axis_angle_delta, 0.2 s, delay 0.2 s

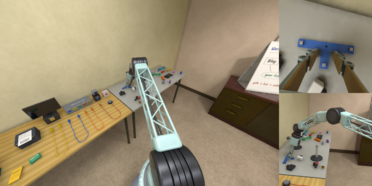R 1031 -572 30, 30 4 -95, 11 -99 0, 58. Camera 42 150 812, 57 -55 -61, -69 -72 0

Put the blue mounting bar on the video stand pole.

position: 0.0 0.0 0.0; gripper: 1.8
